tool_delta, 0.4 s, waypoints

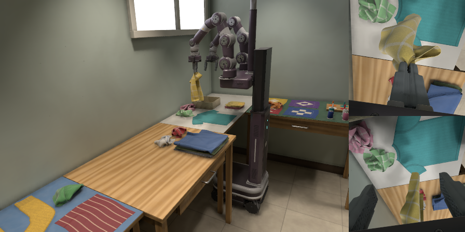R 314 303 2172, -21 93 -32, 84 0 -55, 93. L 155 273 1933, 0 100 0, 84 0 -55, 2. Base. Camera 1485, -2 32 95, 100 7 0

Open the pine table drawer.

R500500500 L500500500500500500503 B500500500
